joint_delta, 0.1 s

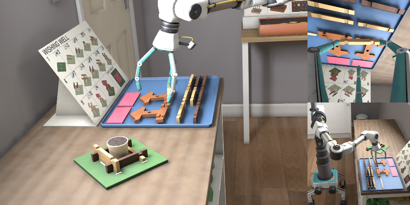R joints 66 67 -68 117 70 -80 -21, 587 -346 880, 25 3 -97, 34 93 12, 129, tips 0 -74 199, 65 41 199, -53 31 201. Torso joints 331. Base. Camera 315 948 1383, 20 -90 -38, -98 -18 -10

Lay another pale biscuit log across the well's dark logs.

R515427495501492472487485t500509501i490487501m500500500 B500500500
